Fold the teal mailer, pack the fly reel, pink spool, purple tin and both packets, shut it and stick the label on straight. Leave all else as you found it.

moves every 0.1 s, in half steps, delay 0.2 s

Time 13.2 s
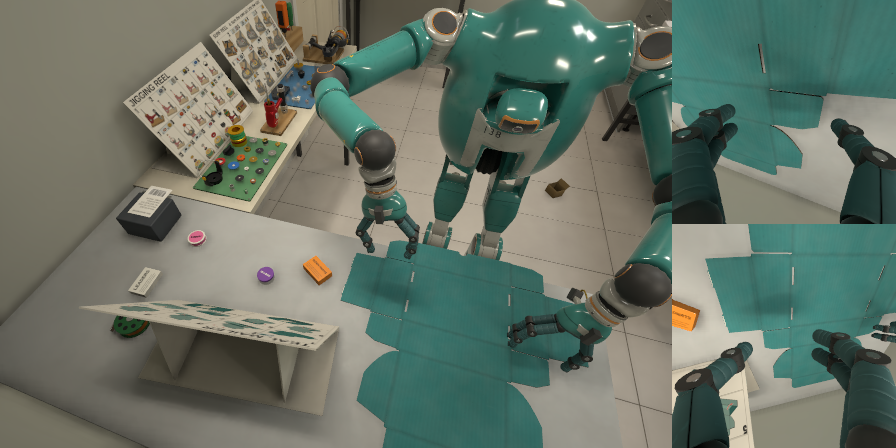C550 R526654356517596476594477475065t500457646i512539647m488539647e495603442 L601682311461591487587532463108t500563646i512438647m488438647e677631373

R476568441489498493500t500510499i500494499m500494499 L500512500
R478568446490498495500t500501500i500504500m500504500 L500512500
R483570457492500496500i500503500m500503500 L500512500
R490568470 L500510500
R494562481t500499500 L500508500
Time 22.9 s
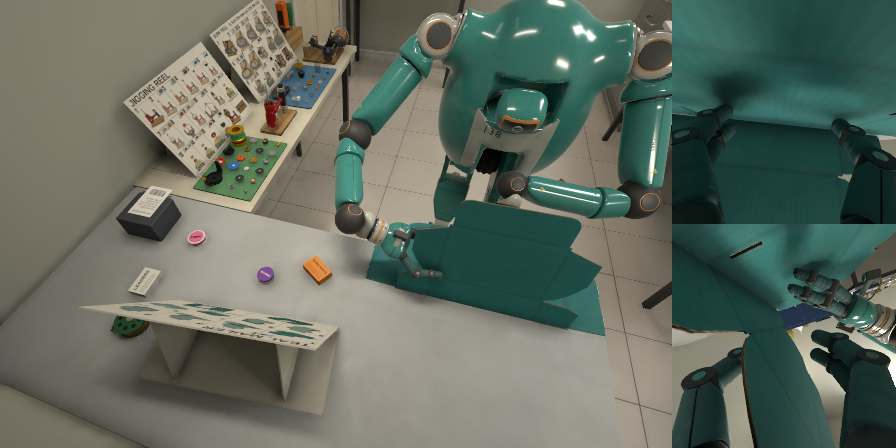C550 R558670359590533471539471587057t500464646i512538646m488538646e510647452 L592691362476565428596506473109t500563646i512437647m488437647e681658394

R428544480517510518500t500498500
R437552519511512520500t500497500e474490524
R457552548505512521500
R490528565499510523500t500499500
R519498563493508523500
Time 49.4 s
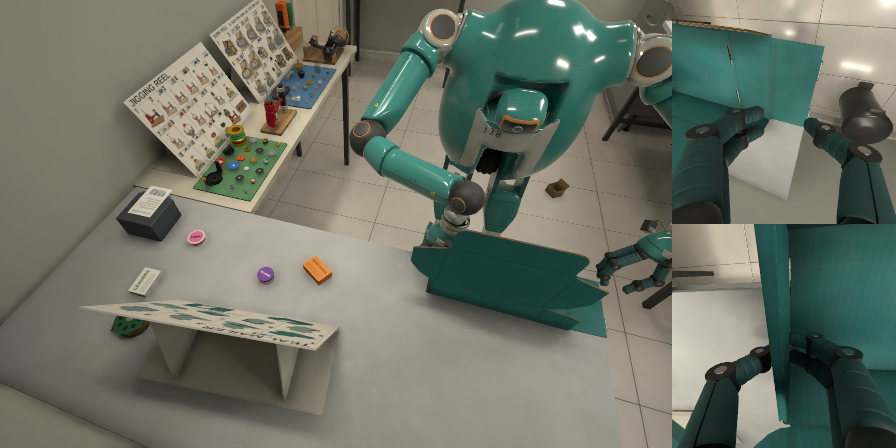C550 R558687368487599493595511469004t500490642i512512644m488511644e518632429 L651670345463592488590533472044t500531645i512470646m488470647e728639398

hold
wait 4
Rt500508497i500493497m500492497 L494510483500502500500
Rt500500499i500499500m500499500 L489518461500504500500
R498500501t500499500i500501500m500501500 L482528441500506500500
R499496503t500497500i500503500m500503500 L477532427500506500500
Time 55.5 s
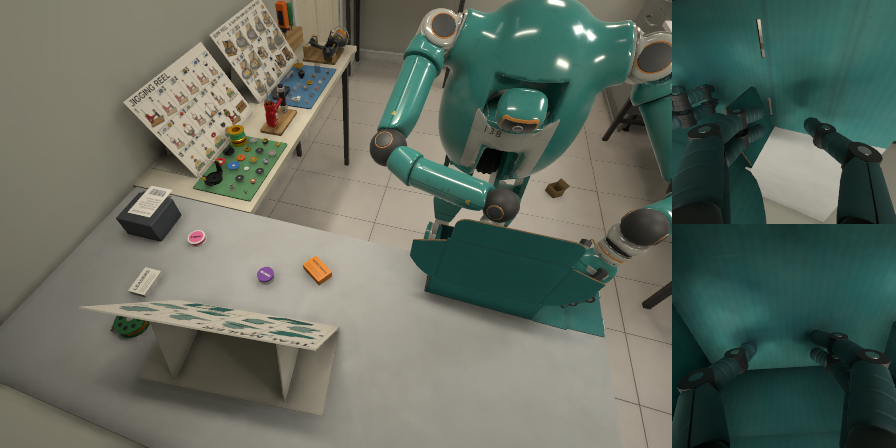C550 R582691358495598479595498469059t500461645i512536645m488537647e530635422 L620684345461591488587532462043t500531645i512470647m488471647e706648391

L503456501498500501500
Ri500508503 L536438513500500500500
Ri500509503 L556438534506500500500
Rt500500501 L565456556512500498500
Ri500510503 L567480574517500494500
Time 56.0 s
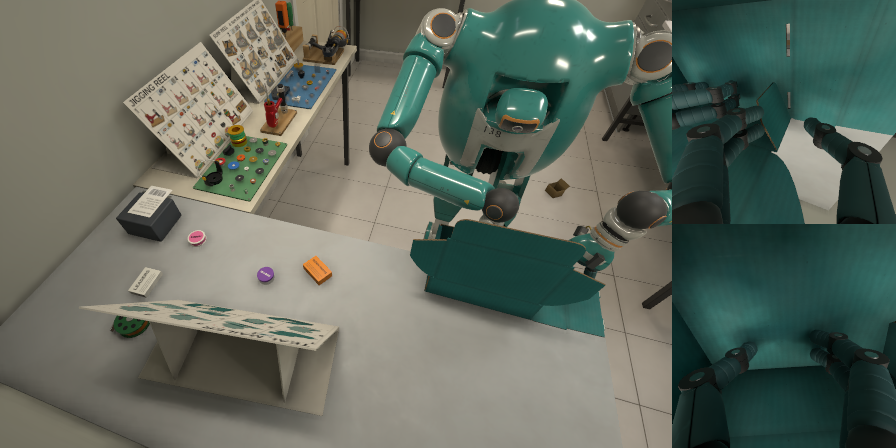C550 R582691359496598479595497469058t500461646i512536646m488537647e530635422 L619674349461591486587532461044t500531645i512470647m488470647e704647389

L569498584521500493500
Ri500511502 L569502586521500495500e560502547
L567518579516502497500e562506559
Rt500499500 L557542563506502498500e562510572
Ri500512502 L541560539496500501500e550514572
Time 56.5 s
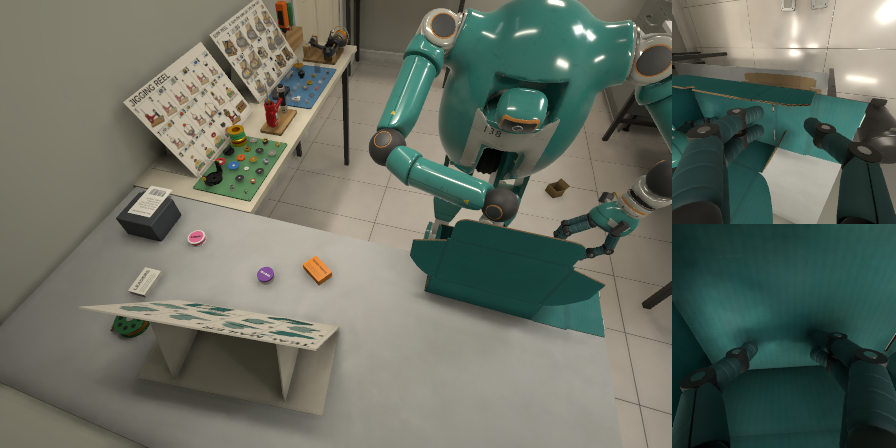C550 R582691359496598479595497469058t500462646i512536647m488537647e530635422 L638670370464593500588534466044t500531645i512470647m488470647e720645397

L522558514491500503500e533516559
Ri500513502 L509546495486500503500
L501522478480500505500
Rt500498500i500513502 L495508461480500505500
Ri500514502 L491502444482500504500
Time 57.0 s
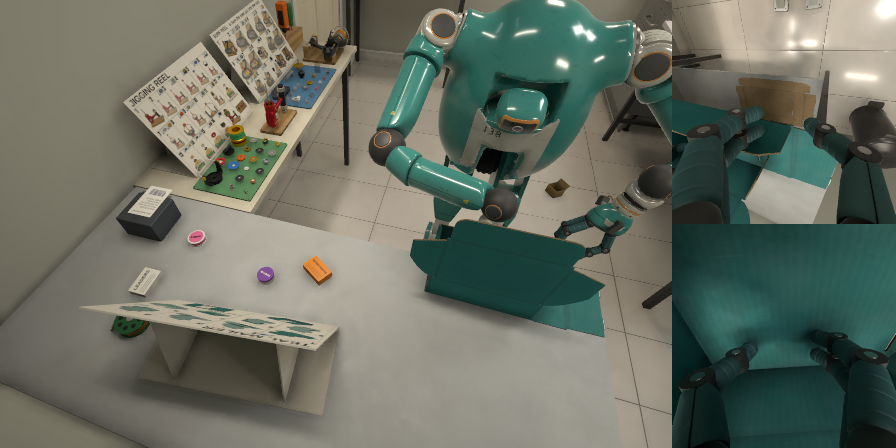C550 R582691359496598479595497469058t500462646i512536646m488537647e529635422 L645683376462592493587533464044t500531645i512470647m488470647e731649413

L482502434
L469502432502500499500m500501500
Ri500515502 L455502441512500498500
L441502457516500497500
L432502474520498495500e419510443
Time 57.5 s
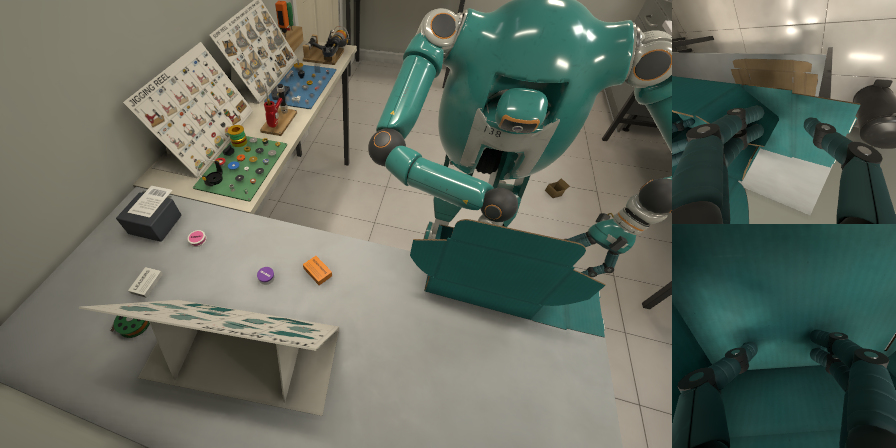C550 R582691359496598479595497469058t500462645i512536646m488537647e529635422 L640684361460591486586532461044t500531645i512470647m488470647e727649408

Ri500516502 L429502490521498493500
Rt500497501 L434502504519500494500
L446502514515500495500
Ri500517502 L463502517
L484502508
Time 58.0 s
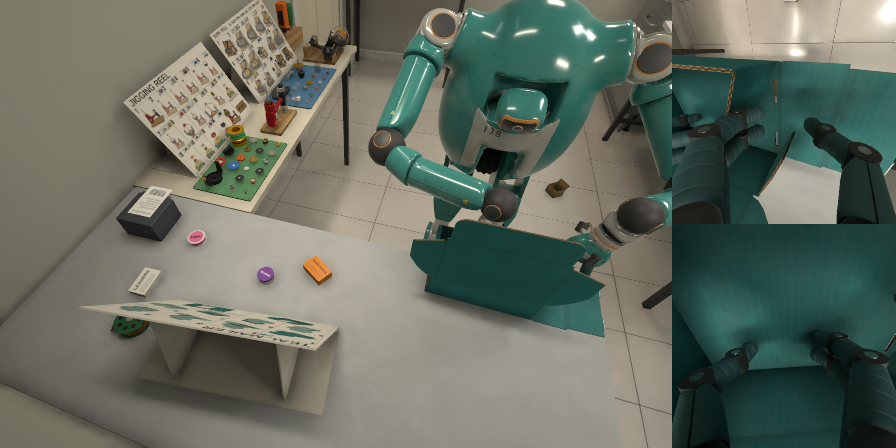C550 R582691359496598479595497469058t500462645i512537646m488537647e529635422 L623684358465594502588534466043t500531645i512471647m488471647e707650394

hold
Rt500496501i500518501 Li500498500
hold
L499500498502500499500
Rt500492501i500522501m500504500 L503496497
Rt500482500i500532498m500512500 L517470494
Rt500472499i500543495m500520500 L536444494498500501500
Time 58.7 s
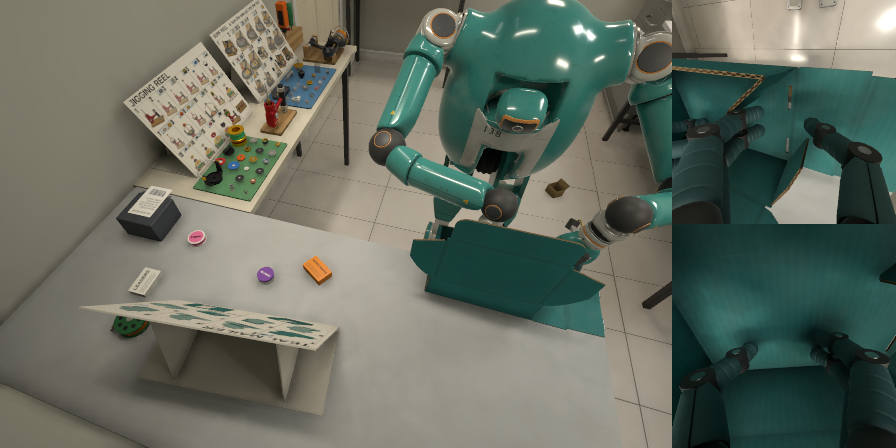C550 R581691359496598479595497469058t500462646i512537646m488537647e529635422 L619684360466594505588534468044t500531645i512470647m488471647e703651392

Rt500458495i500554489m500525500 L564444502484496503500
R493526504t500456493i500531493m500525500 L587466513470490504500e596494554
R489518506t500466492i500503501 L602496520458486506500i500501500e617504598
R493502504t500487496i500488507m500511500 L603524518449486507500e630492627
R499484503t500505503i500485507m500506499 L602540514447486505500e632462635
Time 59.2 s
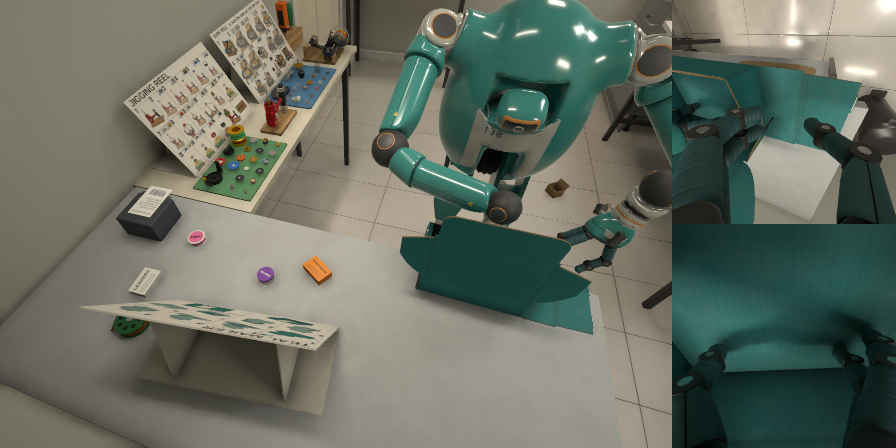C550 R582692358494598480595499468126t500420642i512590639m488567647e531635421 L636673361464592488589531467044t500531645i512469647m488471647e716648396

R502468499t500510506i500491504 L597546513451488506500e608458643
R504460501t500510505m500500499 L588554523452488508500
R511456501501500497500m500499500 L570562539449486507500
R523458501500500494500 L549576545449484507500
R537466498499498492500 L522592535453486505500
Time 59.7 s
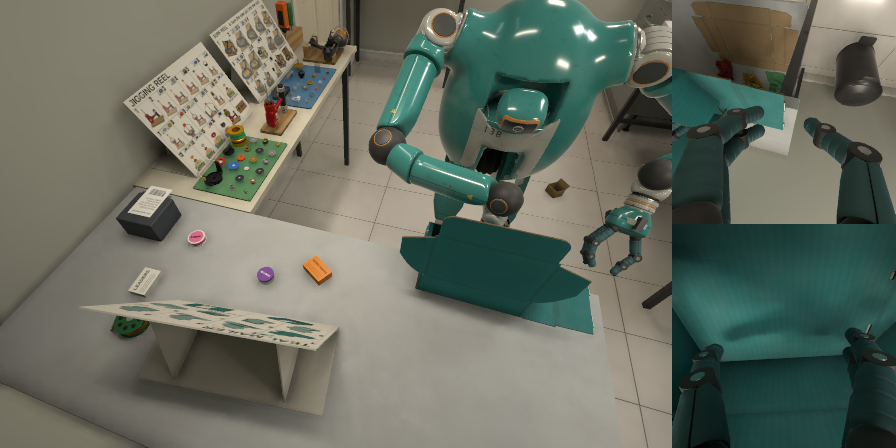C550 R582685359495598479595498468126t500423645i512574647m488575646e529633421 L661684364462573443592521467044t500531645i512470647m488471647e745642433

R549476496499498490500 L501596508463488504500
R553480495499498490500 L482578466475492502500
R553482495499498490500 L473552439485496501500
R553482495501498489500 L476524436
R554482497501498489500 L485508456500498500500
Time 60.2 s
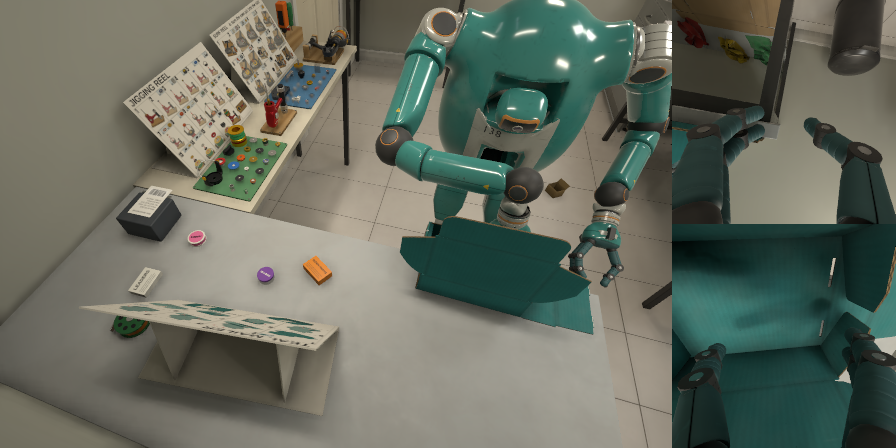C550 R594676358503597478595490470126t500425645i512574647m488574646e533630418 L663704364467548419594514470044t500531645i512470647m488471647e730658471

R552482499498498488500 L493502479
R552492497499498490500
R545514495500498494500
R532534494499500496500
R516546497
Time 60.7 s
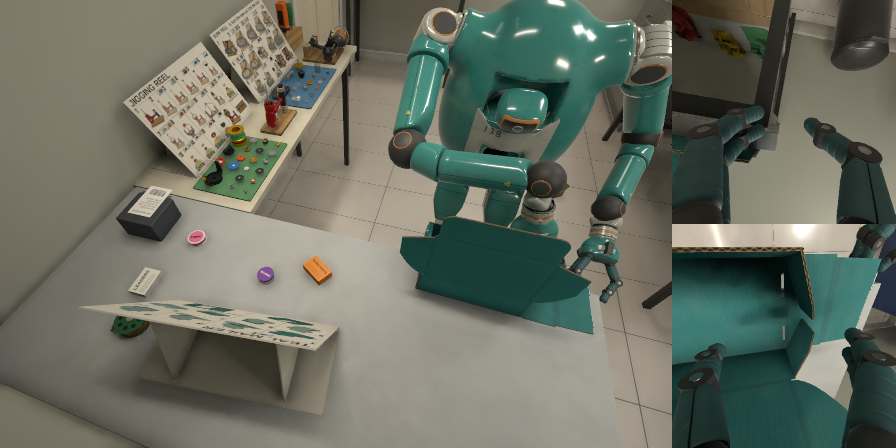C550 R608673357513597478594481471126t500425645i512574647m488574646e541630414 L660705356468547418595514471044t500531645i512470647m488471647e725663463

R504548499 L501502502
R501546502
R498540501
R498534501
R498528501
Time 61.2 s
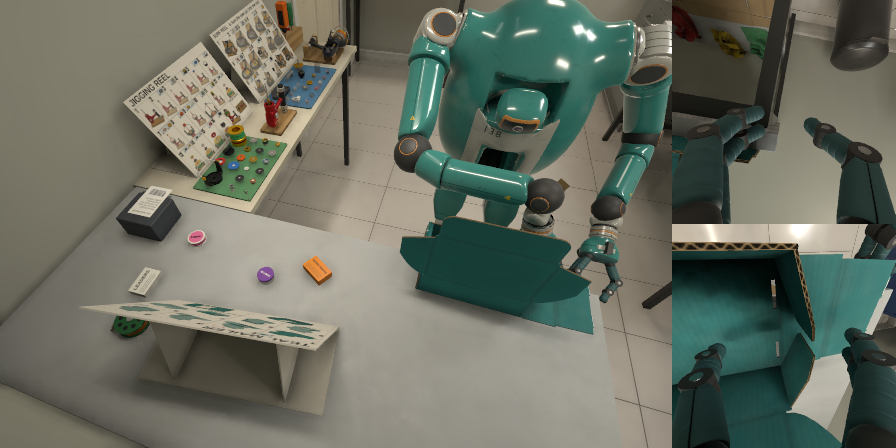C550 R611684356514596477594480471126t500425645i512574647m488574646e545635416 L660705356468547418595514471044t500531645i512470647m488471647e725663463

R498524501
R500518500
R498518501
R496518501501500497500
Rt500502501
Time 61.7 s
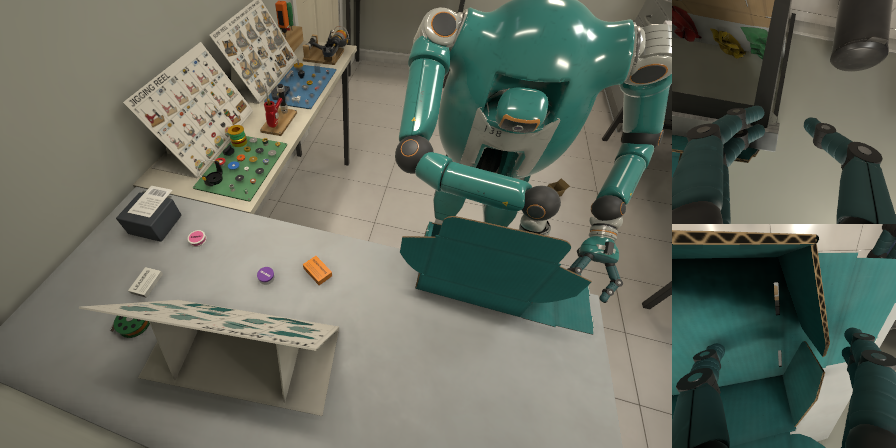C550 R611688356512596477594481472126t500424645i512574647m488574646e546637417 L660705356468547418595514471044t500531645i512470647m488471647e725663463

L499500498
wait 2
Rt500502501i500500499m500497500
Ri500488503m500486504
Ri500482505m500482505
Ri500482504m500482504
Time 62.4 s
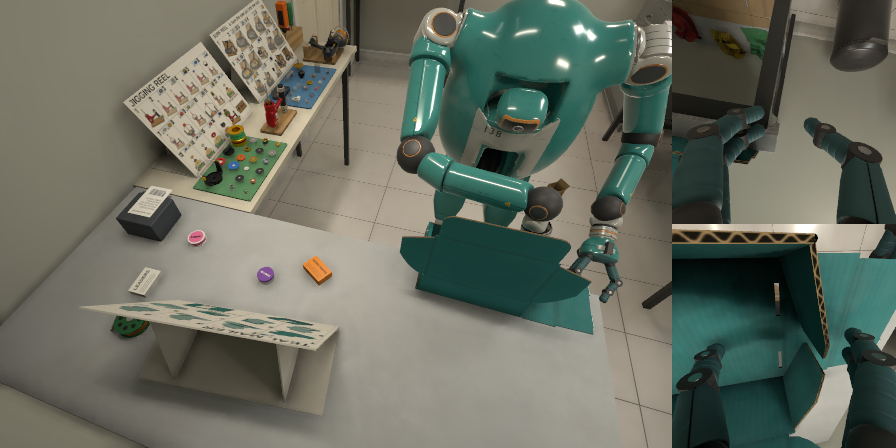C550 R611689356511597478594483472126t500424645i512574647m488574646e547636416 L660706356468547418595514471044t500531645i512470647m488471647e725663463

Rt500502501i500484503m500484503
Ri500489501m500488501
Ri500490500m500490500
Ri500493499m500493499
Ri500493499m500494499
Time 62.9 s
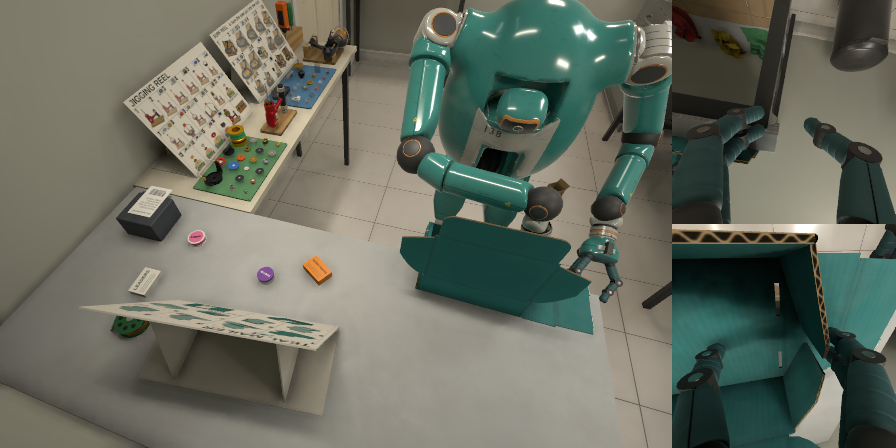C550 R611689356511597478594483472109t500424645i512551652m488550652e547636416 L660706356468547418595514471044t500531645i512470647m488471647e725663463

Ri500494499m500494499
Ri500493499m500494499
Ri500494498m500494498
Ri500494498m500495498 L497498499
Ri500495498m500495498 L494484500
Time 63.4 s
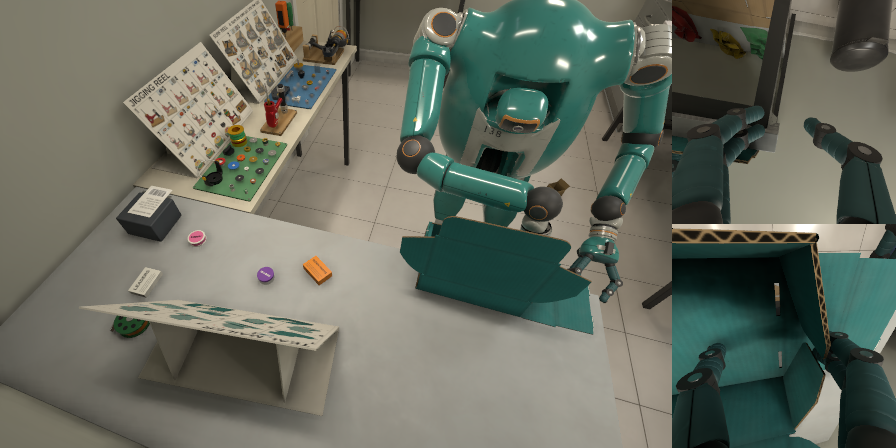C550 R611689356511597477594482472098t500425646i512541650m488540650e546636416 L660705356468547418595514471044t500531645i512470647m488471647e725663463

Ri500495498m500495498 L489466499501502502500
Ri500496498m500496498 L485452499503506503500
L482442498504506505500m500499500
L484438497506508504500
L484436495508510506500
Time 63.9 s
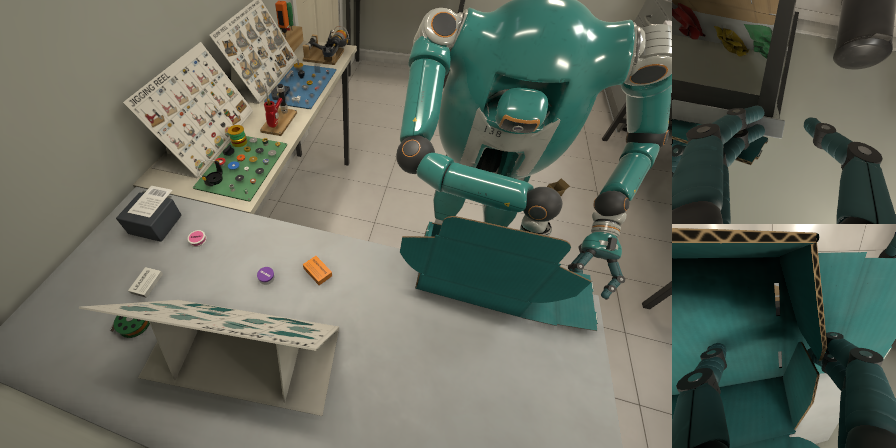C550 R611689356511597477594482472090t500425646i512533647m488533647e546636416 L658699356466547419594515469044t500531645i512470647m488471647e728662460

L485434494511512507500
L484438497511512507500
L478440499513514506500m500499500
R494514502499500492500 L471444501517516507500e529458431
R491506503495500480500 L467450503520516508500m500498500e522458429
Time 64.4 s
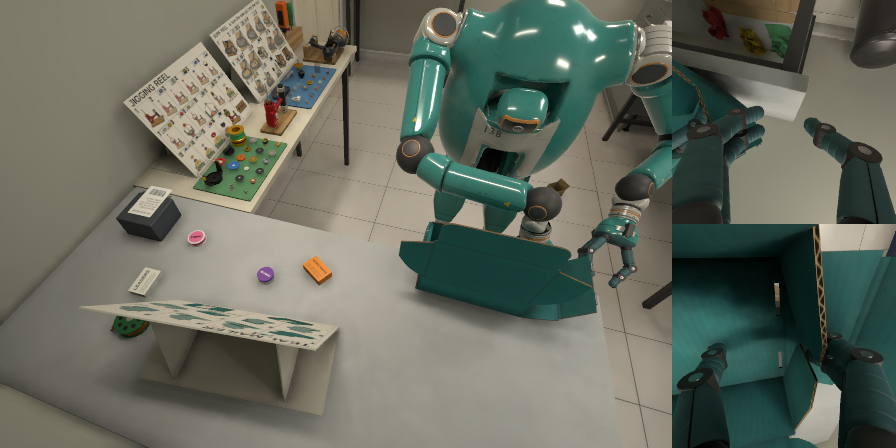C550 R611689356512597477594482472089t500425646i512531647m488531647e546636416 L655682356456551426590523462044t500531645i512470647m488471647e739652447

R485498505491500467500 L465460503519514506500
R477492508487500456500 L465470503515512506500i500498500m500499500
R473490509483500449500 L467478507513512506500i500497500
R469492508481500445500 L465482508515512506500
R469494508483500444500 L461480509515512506500i500496500
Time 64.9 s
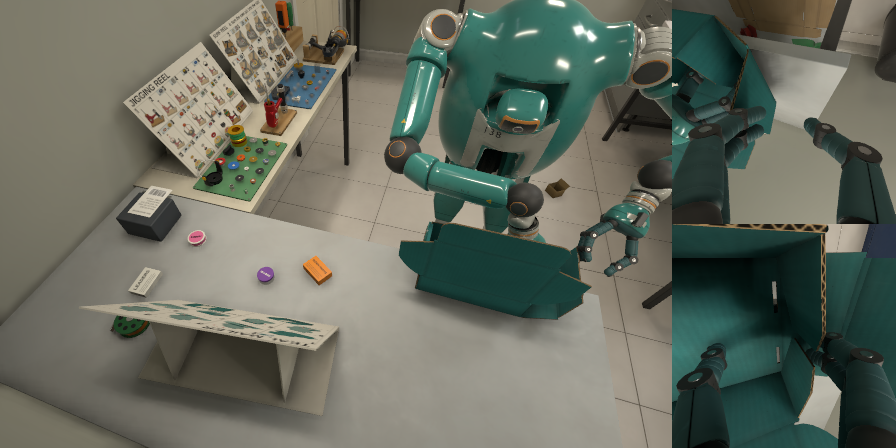C550 R610685357528592472590465474089t500425646i512532647m488532647e537641422 L646670358444558441582534455043t500531645i512472646m488470646e744642429

R467498509483500443500 L458480508516512503500
R468500511481500443500 L458480506518510502500
R466504512481500443500 L460484505516508499500i500497500
R468506511481498445500 L466488505516508497500
R473510507484500453500 L475492502513506495500i500498501
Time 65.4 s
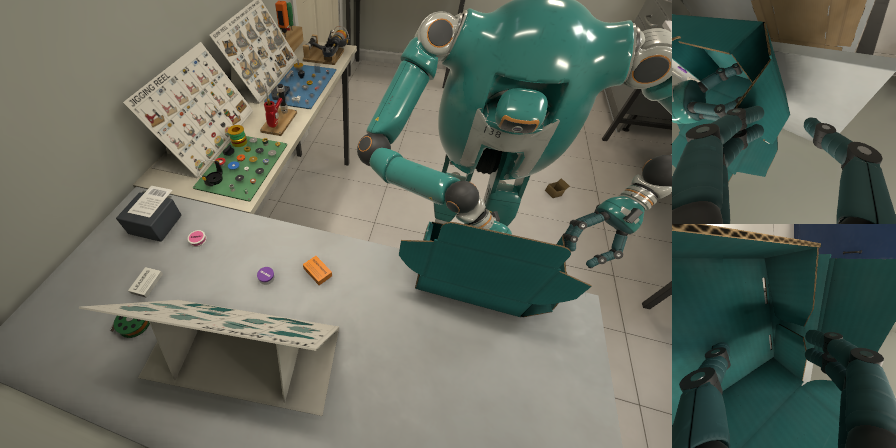C550 R603679359563566460565427481085t500429647i512531647m488531647e522651442 L636665361436563456576544452044t500531645i512470646m488470646e741638416

R480510505487500462500 L485496501509502497500
R492510503492500477500
L497500499
hold
Li500499500
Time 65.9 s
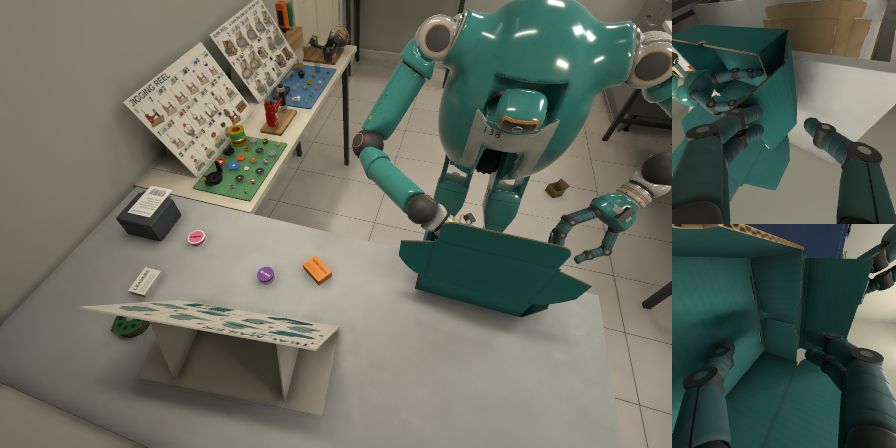C550 R596677361581538454537408490080t500434649i512531647m488531647e520659457 L630663362436568465575547453045t500531645i512469647m488470646e737638408

hold
hold
L501504497i500499500
hold
L500504500
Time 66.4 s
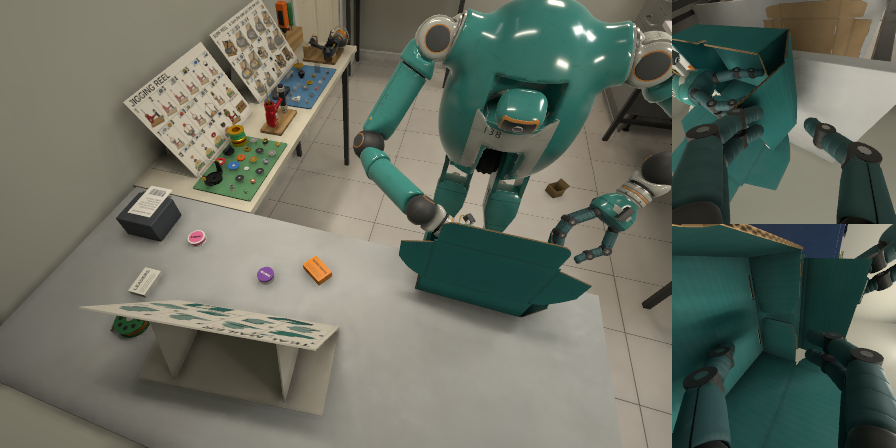C550 R596677361581536454536407491080t500434649i512531647m488531647e521659457 L630663362436568465575547453045t500531645i512470647m488470646e737638407

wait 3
Ri500491501m500491501
Ri500483496m500483496
Ri500483496m500483496 Li500499500
Ri500484495m500484495 Li500499500
Ri500485494m500485494 Li500499500
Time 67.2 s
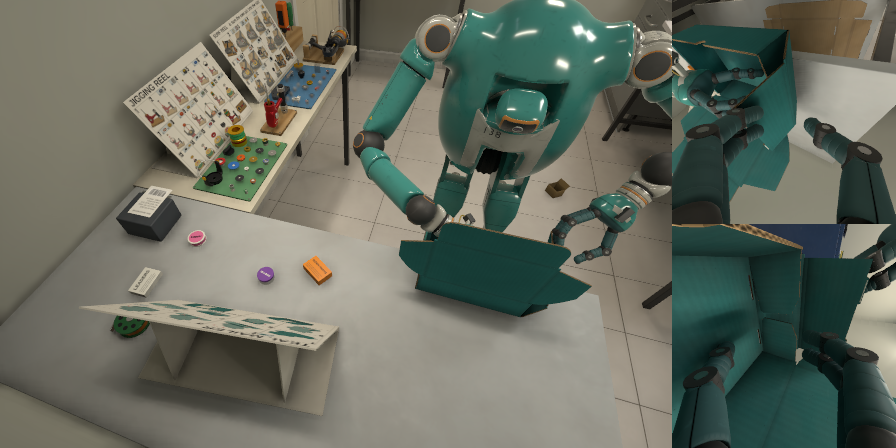C550 R596677361581536454536407491074t500434649i512525647m488525647e521659457 L630663362436568465575547453045t500531645i512470647m488470646e737638408

Ri500485493m500485493 Li500501500
Ri500485492m500485492 Li500501500
Ri500486491m500486491
Ri500487491m500487491
Ri500488490m500488490
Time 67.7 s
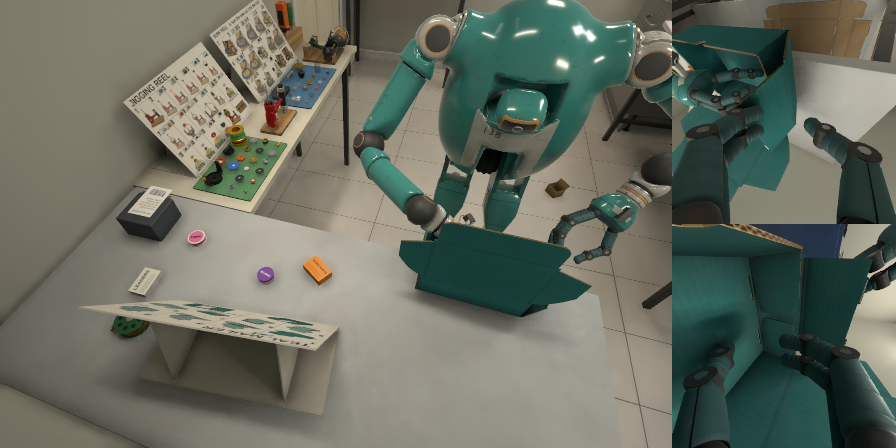C550 R596677361581536454536407491050t500434649i512501637m488501637e521659457 L630663362436568465575547453044t500531645i512470647m488470646e737638408

Ri500491491m500491491 Li500499500
Ri500494492m500494492
Ri500496494m500496494 L497502499
Ri500498496m500498496 L487500498506502498500
L474498498511504494500
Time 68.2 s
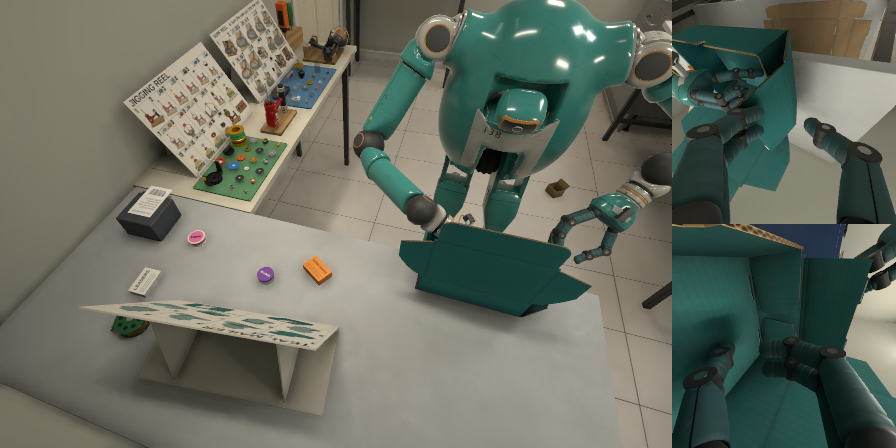C550 R596677361581536454536407491033t500434649i512485624m488485624e521659457 L630663362436568465575547453044t500531645i512470647m488470646e737638408

L461498496515506493500
L454502495520508489500
L454508488523508486500
L456516483524506483500
L463524477526504483500
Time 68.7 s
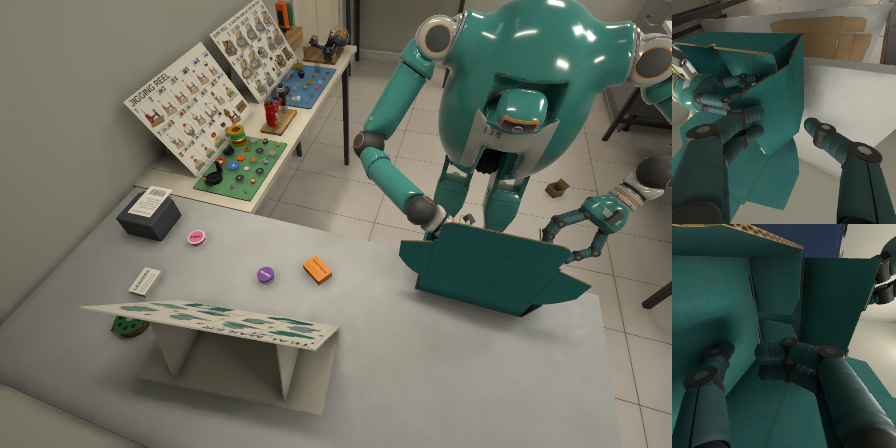C550 R596677361581536454536407491032t500434649i512483620m488483620e521659457 L622663362438575476576547455044t500531645i512470646m488470646e728638398

L468528473524504483500
L474530473520502485500
L479532475518498485500
L477532482511496477500i500498501
R501504502 L472532493504494467500
